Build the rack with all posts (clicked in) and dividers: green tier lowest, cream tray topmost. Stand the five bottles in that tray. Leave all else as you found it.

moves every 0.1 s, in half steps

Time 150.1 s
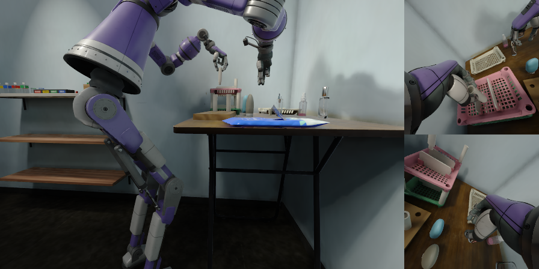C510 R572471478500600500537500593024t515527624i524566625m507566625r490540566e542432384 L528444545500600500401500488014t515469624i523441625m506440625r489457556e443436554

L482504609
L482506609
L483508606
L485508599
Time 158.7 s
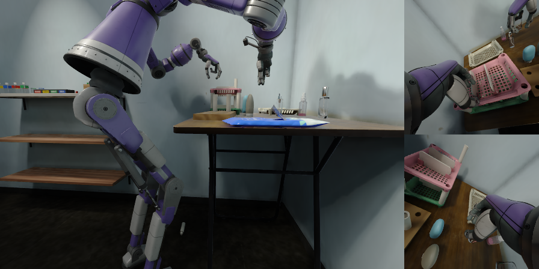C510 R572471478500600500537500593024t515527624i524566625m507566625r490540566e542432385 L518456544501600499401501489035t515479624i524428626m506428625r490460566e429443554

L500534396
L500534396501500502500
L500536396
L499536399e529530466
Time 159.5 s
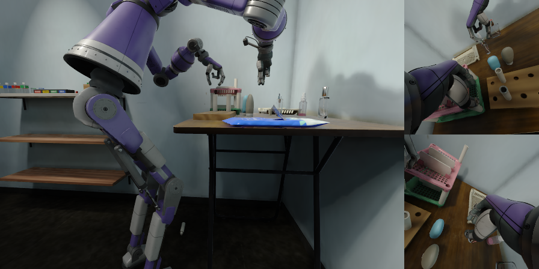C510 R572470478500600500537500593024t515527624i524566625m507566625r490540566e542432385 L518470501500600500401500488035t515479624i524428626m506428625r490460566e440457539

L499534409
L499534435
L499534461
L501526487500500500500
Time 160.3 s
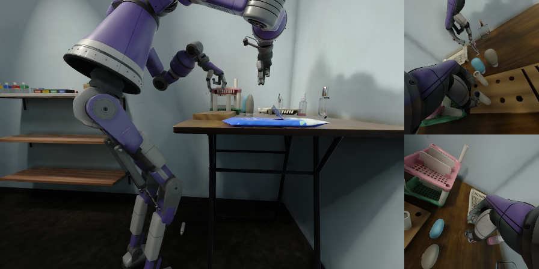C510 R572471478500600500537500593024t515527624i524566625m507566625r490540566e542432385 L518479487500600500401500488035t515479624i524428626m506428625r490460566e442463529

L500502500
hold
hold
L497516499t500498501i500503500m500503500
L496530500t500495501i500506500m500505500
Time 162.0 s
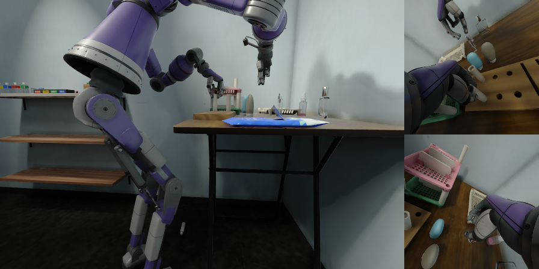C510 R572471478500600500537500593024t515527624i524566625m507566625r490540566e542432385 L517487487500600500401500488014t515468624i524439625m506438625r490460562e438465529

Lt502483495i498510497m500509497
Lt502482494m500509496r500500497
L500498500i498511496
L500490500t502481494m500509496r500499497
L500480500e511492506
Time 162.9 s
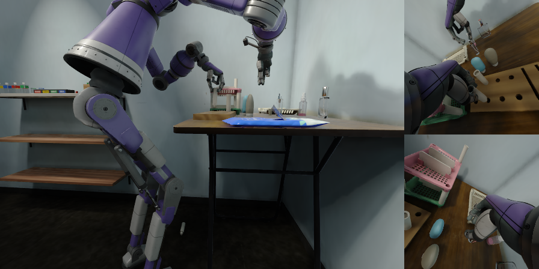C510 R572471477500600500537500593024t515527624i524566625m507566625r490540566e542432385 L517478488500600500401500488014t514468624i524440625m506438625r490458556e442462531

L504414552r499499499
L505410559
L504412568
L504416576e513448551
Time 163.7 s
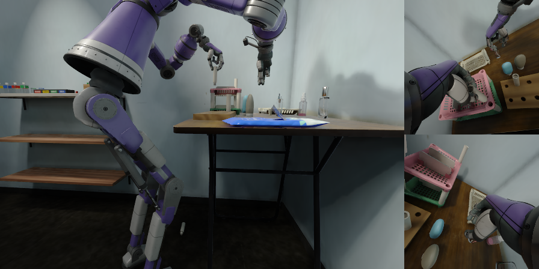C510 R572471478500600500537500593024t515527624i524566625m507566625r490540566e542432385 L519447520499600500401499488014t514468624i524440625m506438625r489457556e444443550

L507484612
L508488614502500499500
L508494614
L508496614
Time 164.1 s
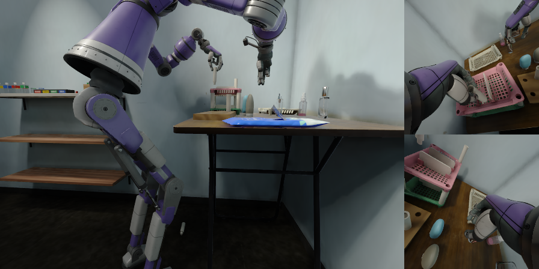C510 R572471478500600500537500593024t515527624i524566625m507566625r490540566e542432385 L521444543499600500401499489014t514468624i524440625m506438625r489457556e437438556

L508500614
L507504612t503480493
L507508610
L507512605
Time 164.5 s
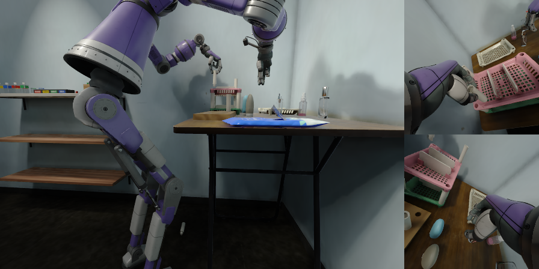C510 R572471478500600500537500593024t515527624i524566625m507566625r490540566e542432385 L522445567499600500401499489014t515468624i524440625m506438625r489457556e435433559

L505518574
L502524542
L502522516
L502514504
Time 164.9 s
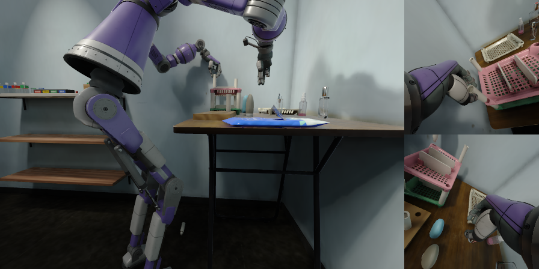C510 R572471478500600500537500593024t515527624i524566625m507566625r490540566e542432385 L523449577500600500401500488014t515468624i524440625m506438625r489457556e435433559

L500508500
hold
hold
hold
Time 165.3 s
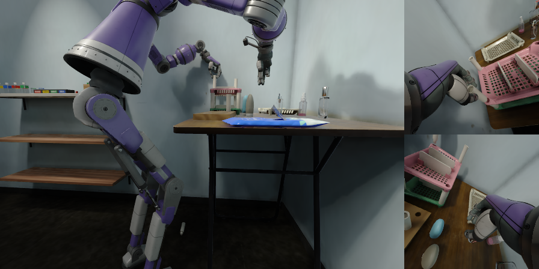C510 R572471478500600500537500593024t515527624i524566625m507566625r490540566e542432385 L523450578500600501401500488014t515468624i524440625m506438625r489457556e434433559

L498508496497500499500
L498514496
L497518499497500499500
L498516501
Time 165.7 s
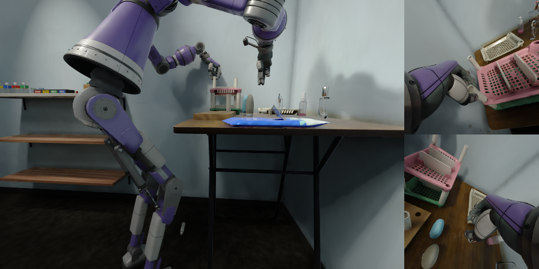C510 R572471478500600500537500593024t515527624i524566625m507566625r490540566e542432385 L522453577500600499401500488014t515468624i524440625m506438625r489457556e433434558

L500518500
L500514500
L499508498
L500502500
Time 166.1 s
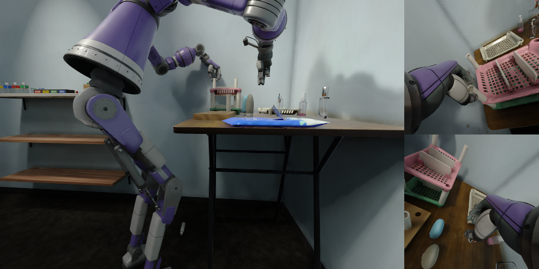C510 R572471478500600500537500593024t515527624i524566625m507566625r490540566e542432385 L522455577501600499401500488014t515468624i524440625m506438625r489457556e433436558

hold
hold
L499510498
L499518498
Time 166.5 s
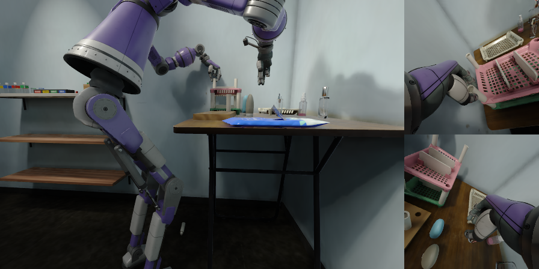C510 R572471478500600500537500593024t515527624i524566625m507566625r490540566e542432385 L522456577501600499401501488014t515468624i524440625m506439625r489457556e433436558

L498516501t504480493i498511496m500510496
hold
hold
Lm499509496
L501500502500500500500
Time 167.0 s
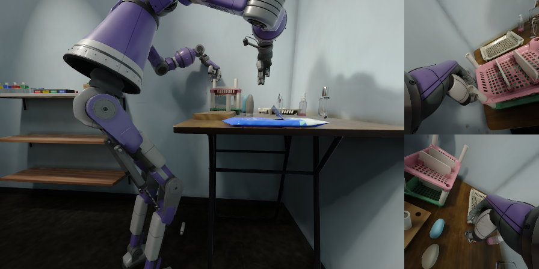C510 R572471477500600500537500593024t515527624i524566625m507566625r490540566e542432385 L522456577501600499401501488014t515468624i524440625m507439625r489457556e432436558

hold
hold
L500502500
hold
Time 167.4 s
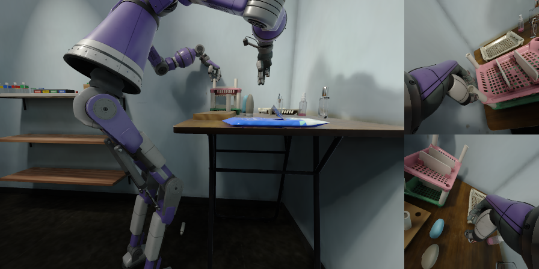C510 R572471478500600500537500593024t515527624i524566625m507566625r490540566e542432385 L522456577501600499401501489014t516468624i524440625m506439625r489457556e432436558

Lt501487496i498507498m500506498
Lt500497499i500502499m500501499
Lt500501500i500499500m500499500
Lt500501500i500499500m500499500
Lt500501500i500498500m500498500
Lt500502500i500497500m500497500
Lt500506500i500491500m500492500r500501502
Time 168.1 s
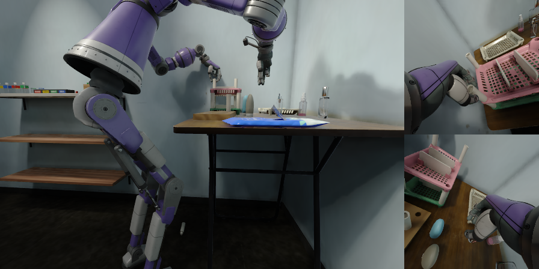C510 R572471478500600500537500593024t515527624i524566625m507566625r490540566e542432385 L522456577501600499401501488021t515472624i524436625m506435625r489457556e432436558

Lt500508500i500491500m500492500r501502506
Lt500505500m500495500r501502508
hold
Li499500500r500501504
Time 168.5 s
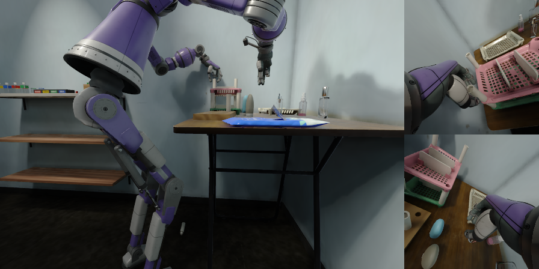C510 R572471478500600500537500593024t515527624i524566625m507566625r490540566e542432385 L522456577501600499401501488034t515478624i524428625m506429625r490459564e432436558

L499498498r500500503
L499492498498500501500
L499482498r500500501
L500474500
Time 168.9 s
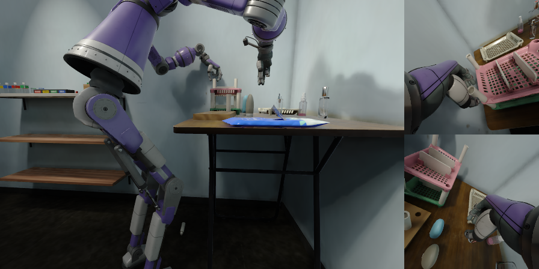C510 R572471478500600500537500593024t515527624i524566625m507566625r490540566e542432385 L522454577501600498401501488034t515478624i523429625m506429625r490460566e433436558

L500468500
L500468500
L500480500
hold
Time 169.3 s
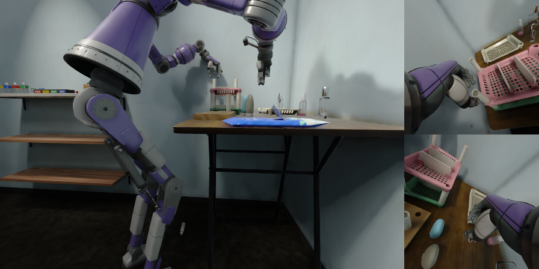C510 R572471478500600500537500593024t515527624i524566625m507566625r490540566e542432385 L522449577501600498401501488034t515478624i523429625m506429625r490460566e434433559

hold
L482502499t500499500i500501500
L469502498
L471502499t501490498i500504499m500504499r500500499
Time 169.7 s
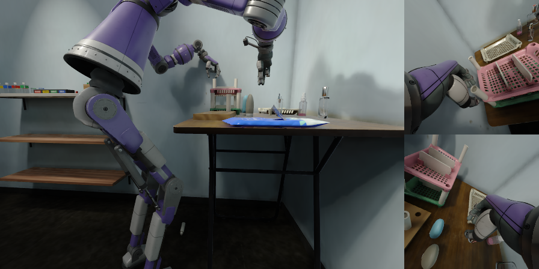C510 R572471478500600500537500593024t515527624i524566625m507566625r490540566e542432385 L518449577501600499401501488032t515477624i523430625m506429625r490460566e431434559

L489506500t500498500i500502500m500502500r500500501
L498510501t500495499i500502500m500502500r499500500
L500512500t501485496i499508498m500507498r500500498
L498518501t500499500i500501500m500501500r500500499
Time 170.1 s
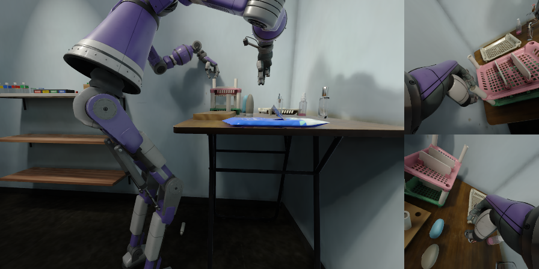C510 R572471477500600500537500593024t515527624i524566625m507566625r490540566e542432385 L518450577501600498401501489014t516465622i523436624m506435624r490460565e429435559

L496526502t501491498i500505499m500505499r500500499
L494534502t499510503i501495502m500497502r500500502
L493542503m500496503
L494542502i501490504m500493504r500500501
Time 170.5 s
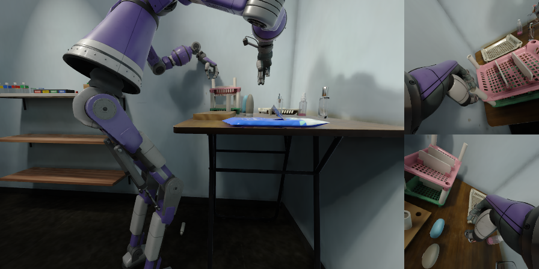C510 R572470477500600500537500593024t515527624i524566625m507566625r490540566e542432385 L517451577504600499401504488018t515472624i523439623m506438623r490460566e428436559

Li501489504m500492504
Lt500501500i502488504m500491504
L496540502i502488504m500492504
L498528501i502489503m500493504
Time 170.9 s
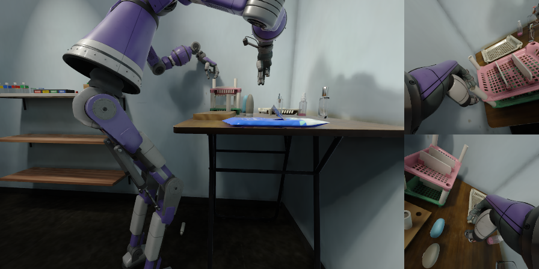C510 R572471477500600500537500593024t515527624i524566625m507566625r490540566e542432385 L518451577505600499401505488026t515474625i523433625m507431625r490460566e427436559

L500514500i502490503
L503504501
L503492501i501493501
L502484499m500498501
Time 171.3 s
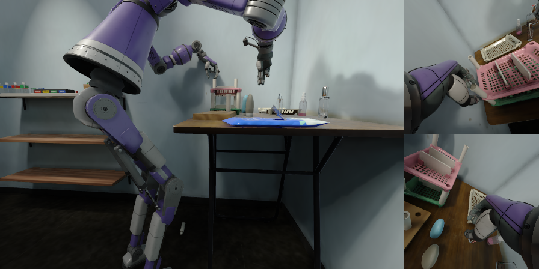C510 R572471478500600500537500593024t515527624i524566625m507566625r490540566e542432385 L518449577501600498401501489032t515474625i525425627m506428628r490460566e429435559

L502480499i499503499m500501500
L500486500i499507498m500504498
Li499507498m500504498
hold
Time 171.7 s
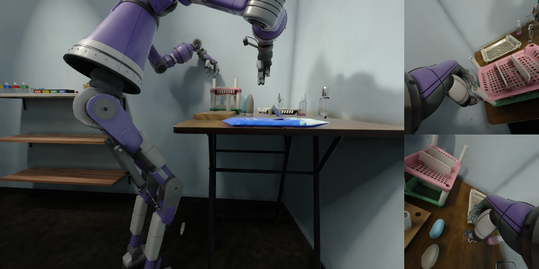C510 R572470478500600500537500593024t515527624i524566625m507566625r490540566e542432385 L518447577501600498401501488027t515474625i524432625m506432626r490460566e430433560

hold
L502496484t500503500i500497500m500498500
L506494463t500505500i500495500m500496500
L512508434i500496500
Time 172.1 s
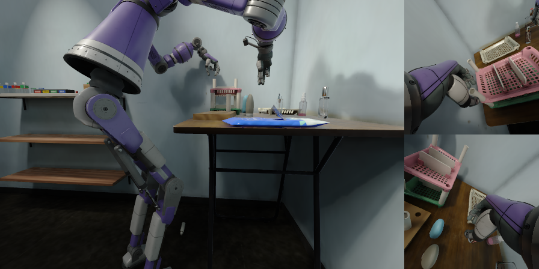C510 R572470478500600500537500593024t515527624i524566625m507566625r490540566e542432385 L519446572501600499401501488033t515477625i524429625m506429626r490460566e431434559

L515524411
L517534395
L518534393
L518534393
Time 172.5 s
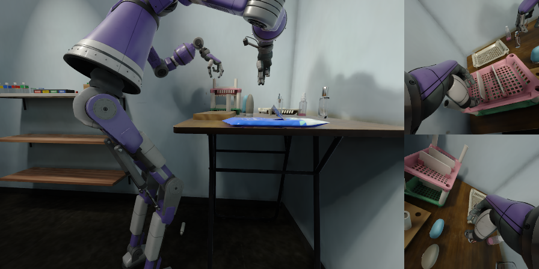C510 R572470478500600500537500593024t515527624i524566625m507566625r490540566e542432385 L522453551501600499401501488036t515479625i524428625m506428626r490460566e433440555

L517534394
L518536391501500502500
L518534393
L519534390
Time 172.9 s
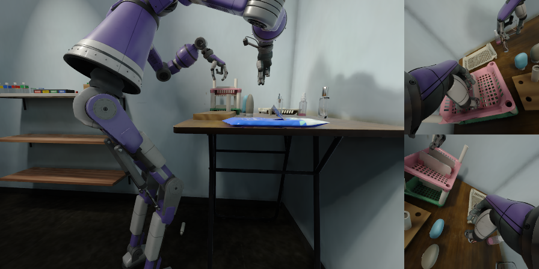C510 R572470478500600500537500593024t515527624i524566625m507566625r490540566e542432385 L526460528500600499401500488036t515479625i524428625m506428626r490460566e439447549

L518534391500502500500
L517534394
L518536391
L518534393
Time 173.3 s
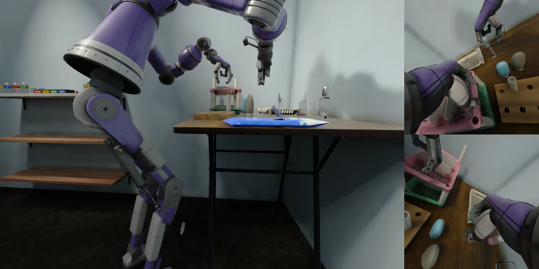C510 R572470478500600500537500593024t515527624i524566625m507566625r490540566e542432385 L530467506500600499401500489036t515479625i524428625m506428626r490460566e447453539

L518536391500500500500
L517536395
L516536402e532516446
L511538428
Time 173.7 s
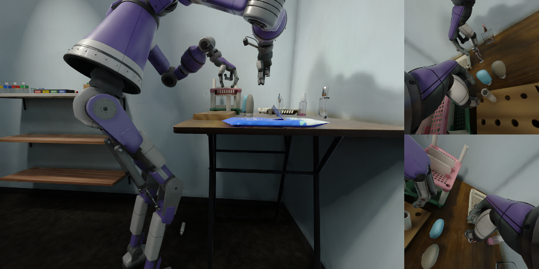C510 R572470477500600500537500593024t515527624i524566625m507566625r490540566e542432385 L533475485500600500401500489036t515479625i524428625m506428626r490460566e455458526

L505534461
L502526484
L501514497
L501508502
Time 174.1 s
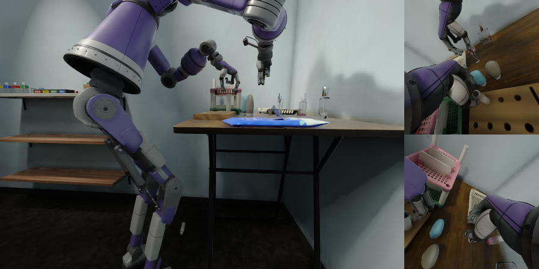C510 R572471478500600500537500593024t515527624i524566625m507566625r490540566e542432385 L534479482500600500401500489036t515479625i524428625m506428626r490460566e455460523

hold
L500502500
hold
hold
L499516503t500493500i500505500m500506500
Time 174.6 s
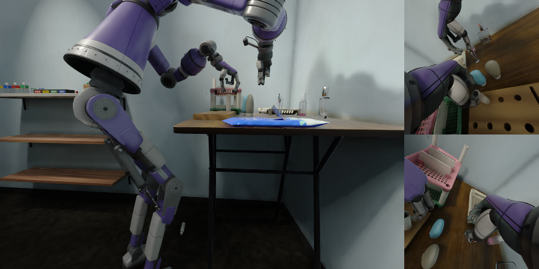C510 R572471478500600500537500593024t515527624i524566625m507566625r490540566e542432385 L534480482500600499401500489035t515479625i524428625m506428626r490460566e455460523

L499534503502500499500
L499542503t500494500m500506500
L500534500t500495500i500505500m500506500
L500520500t500495500m500506500
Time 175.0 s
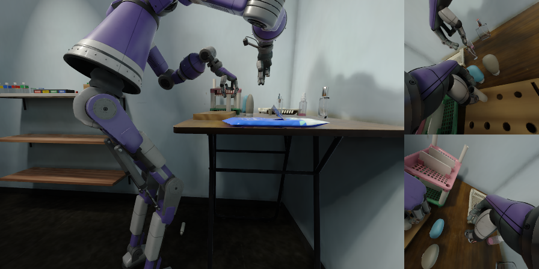C510 R572471478500600500537500593024t515527624i524566625m507566625r490540566e542432385 L534487482500600500401500489020t515471625i524435625m506436626r490460566e452462523

Lt500495500i500505500m500506500
L500502500t500500499i500505500m500501499
Lt500501499i500505500
Li500503500
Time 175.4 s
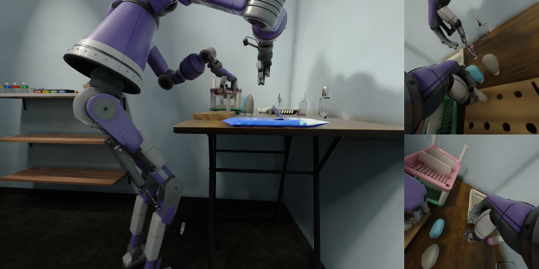C510 R572471478500600500537500593024t515527624i524566625m507566625r490540566e542432385 L534487482501600500401501489018t515472624i524439626m506438625r490460566e451462523

Lt501490498i499502499m500505499r500500499
Lt502483496i499503498m500508498r500500497
Lt502485497
Lt501485496i499506498m499508497r500500497
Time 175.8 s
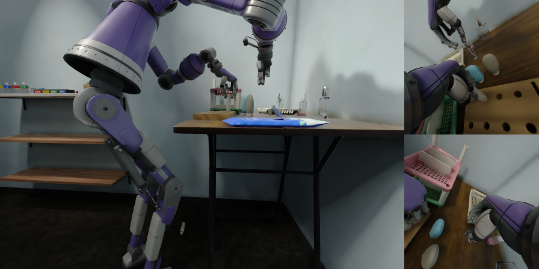C510 R572471478500600500537500593024t515527624i524566625m507566625r490540566e542432385 L534487482501600500401501489015t515469624i524438625m507438626r490460563e451462523

Lt501486496m499509496r500500497
Li499507498
Lr500500497
L500498500t501485496r500499497
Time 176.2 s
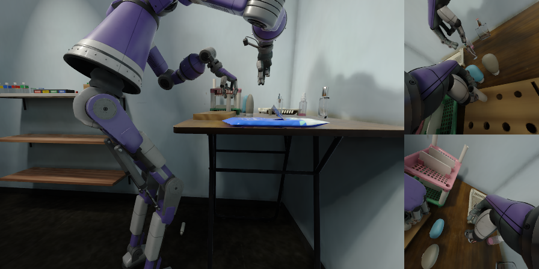C510 R572471478500600500537500593024t515527624i524566625m507566625r490540566e542432385 L534487482500600500401501489015t515469624i524439625m506439625r490460560e451462523

L500490500m500509496
L500480500t501484495i499507498r500499498
L500466500r500499498
L499456503m499510496
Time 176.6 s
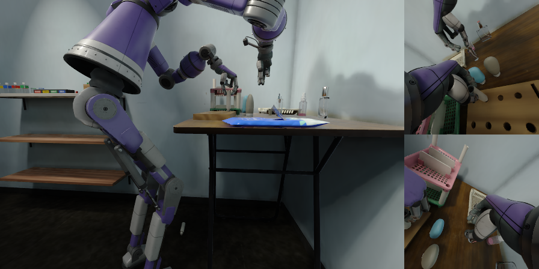C510 R572471478500600500537500593024t515527624i524566625m507566625r490540566e542432385 L534482483501600500401501489015t515469624i524439625m506439625r490458557e453462523

L492444516500504500500t501483495r500499499
L481438534501508502500r500499499
L473430550501510502500i498508498e498460564
L469428556500512500500t501482494i498508497m500511495e494446578
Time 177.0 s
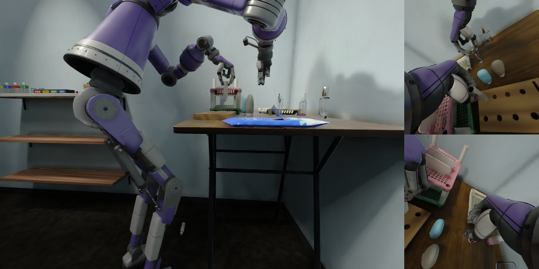C510 R572471477500600500537500593024t515527624i524566625m507566625r490540566e542432385 L530469490501600501400501494014t515469624i524439625m506439625r490457556e454457529

L467424561500514500500t501481494i498509497e488448574
L467426561499514503500
L466426564499514503500
L465430567500516500500
